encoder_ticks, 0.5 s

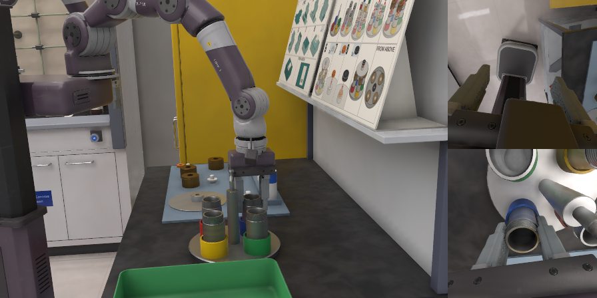R joints 106 61 25 64 0 31 -131, -71 -636 81, 0 2 -100, -42 91 1, 44. L joints -27 36 13 102 0 29 27, 412 3 232, 0 0 -100, 0 -100 0, 94. Torso joints 892. Base. Camera -1024 -873 442, 93 29 -23, 29 -96 -4
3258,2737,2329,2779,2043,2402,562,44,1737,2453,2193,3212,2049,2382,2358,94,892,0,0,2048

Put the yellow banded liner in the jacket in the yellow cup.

3259,2712,2332,2797,2045,2404,560,56,1737,2454,2194,3211,2049,2382,2358,94,893,0,0,2048
